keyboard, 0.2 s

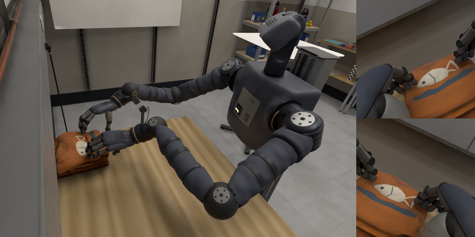R -271 566 704, -21 86 -46, -77 -44 -47, 78, tips 15 0 125, 21 93 126, 4 93 125, -12 93 122, -27 95 107. L -212 566 597, -50 86 8, 81 44 38, 78, tips 15 0 124, 21 -93 125, 4 -93 125, -13 -93 121, -28 -94 108. Base. Camera 637, 6 55 83, 99 -11 0

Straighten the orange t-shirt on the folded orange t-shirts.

R> d1 r1 w1 i1 l1 x1 L> d3 w1 i1 l1 x1
